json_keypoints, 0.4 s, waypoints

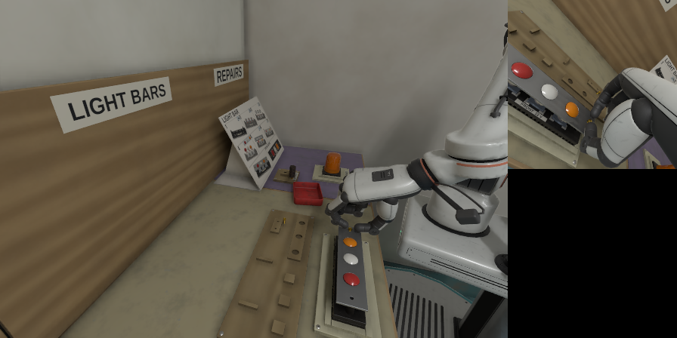R 304 335 71, 18 -14 -97, 95 27 14, 2, tips 25 50 154, 26 83 157, 9 63 93, -14 59 82, -31 58 74. Base. Camera 239 851 471, 50 -74 -45, -83 -56 0
{"arm": {"points": [282.5, 352.1, 187.8, 294.0, 332.2, 69.5, 314.7, 338.0, 72.6], "thumb": [25.1, 50.0, 154.5], "index": [25.7, 83.4, 156.9], "middle": [9.4, 62.6, 92.7], "ring": [-14.5, 59.0, 82.1], "little": [-30.9, 57.9, 74.3]}, "base": [0.0, 0.0, 0.000]}

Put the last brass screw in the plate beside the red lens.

{"arm": {"points": [285.8, 351.8, 196.8, 296.4, 331.7, 78.4, 318.7, 338.0, 81.6], "thumb": [24.0, 49.2, 154.4], "index": [25.2, 84.7, 156.6], "middle": [8.9, 62.9, 100.4], "ring": [-14.0, 57.4, 92.1], "little": [-30.1, 55.9, 82.2]}, "base": [0.0, 0.1, 0.000]}
